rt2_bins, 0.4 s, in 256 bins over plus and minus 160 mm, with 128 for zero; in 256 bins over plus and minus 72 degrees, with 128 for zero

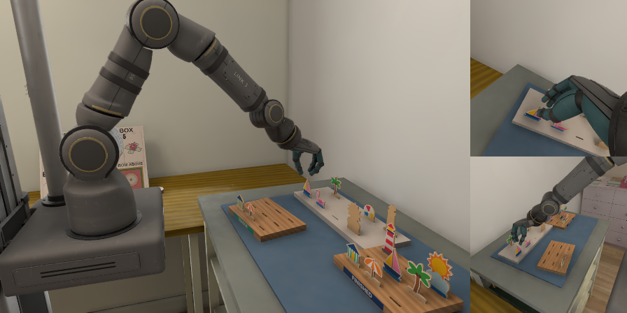R 555 122 96, 10 30 -95, 99 -11 7, 14, tips 12 26 105, 18 52 106, 3 52 106. Base. Camera 197 -697 396, 19 94 -28, 98 -21 -4

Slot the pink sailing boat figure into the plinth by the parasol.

0 133 129 126 130 128 139 212 128 128 128 128 128 128 128 128 128 128 128 128
